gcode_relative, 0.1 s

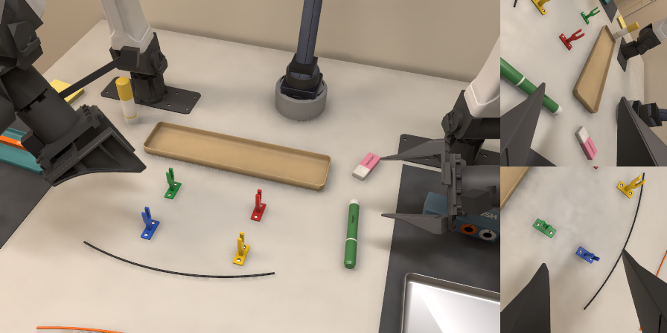R 335 -172 124, -2 53 -85, 66 64 38, 75. L 268 187 108, -4 -93 -37, -72 -23 66, 75. Camera 742 140 604, -66 -22 -72, -31 95 -1

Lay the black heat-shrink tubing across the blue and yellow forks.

T1 G91 G1 X8.0 Y6.7 Z-4.0 A-1.8 B-4.1 C10.1 S75.0
